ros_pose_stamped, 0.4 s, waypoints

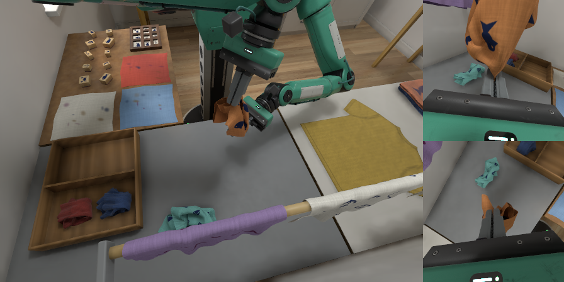R 535 -150 391, 27 -33 -90, -77 -64 0, 2. L 509 -124 219, 44 -89 -14, -89 -45 1, 2. Base. Camera 826 -283 719, -50 15 -85, 24 97 3
right_pose: {position: {x: 0.5352, y: -0.1500, z: 0.3913}, orientation: {x: 0.883, y: -0.415, z: 0.197, w: 0.094}}
right_gripper: {position: 0.0021}
left_pose: {position: {x: 0.5095, y: -0.1242, z: 0.2185}, orientation: {x: 0.644, y: -0.391, z: 0.557, w: 0.349}}
left_gripper: {position: 0.0020}
base: {forward: 0.0000, left: 0.0000, turn_left: 0.000}

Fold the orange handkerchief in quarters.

right_pose: {position: {x: 0.5350, y: -0.1506, z: 0.3904}, orientation: {x: 0.881, y: -0.421, z: 0.194, w: 0.094}}
right_gripper: {position: 0.0000}
left_pose: {position: {x: 0.5099, y: -0.1184, z: 0.2195}, orientation: {x: 0.651, y: -0.396, z: 0.549, w: 0.343}}
left_gripper: {position: 0.0004}
